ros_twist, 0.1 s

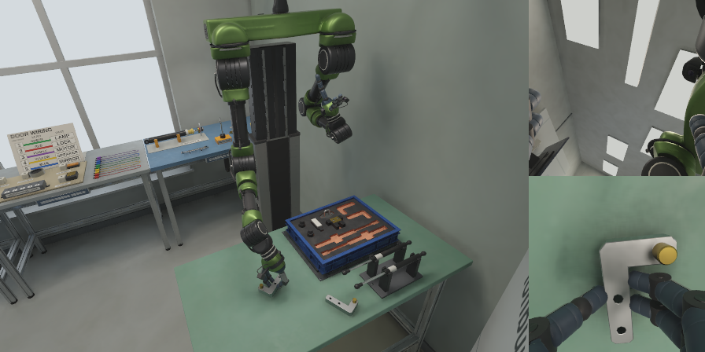R 502 -250 30, 0 0 -100, -78 -63 0, 16, tips 0 -16 145, 12 17 146, -12 17 146. L 182 126 638, 37 -38 85, -92 -9 37, 126, tips 0 75 145, 12 -74 147, -12 -74 147. Base. Camera 1182 -465 930, -82 25 -51, 33 94 -7

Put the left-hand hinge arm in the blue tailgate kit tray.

right_twist: {linear: {x: -0.010, y: 0.043, z: 0.085}, angular: {x: -0.06, y: 0.00, z: 0.60}}
right_gripper: {position: 0.001}
right_thumb: {thumb_x: 0.000, thumb_y: 0.000, thumb_z: 0.000}
right_index: {index_x: 0.000, index_y: 0.000, index_z: 0.000}
right_middle: {middle_x: 0.000, middle_y: 0.000, middle_z: 0.000}
left_twist: {linear: {x: 0.000, y: 0.000, z: 0.000}, angular: {x: 0.00, y: 0.00, z: 0.00}}
left_gripper: {position: 0.126}
left_thumb: {thumb_x: 0.000, thumb_y: 0.000, thumb_z: 0.000}
left_index: {index_x: 0.000, index_y: 0.000, index_z: 0.000}
left_middle: {middle_x: 0.000, middle_y: 0.000, middle_z: 0.000}
cmd_vel: {linear: {x: 0.000, y: 0.000}, angular: {z: 0.00}}
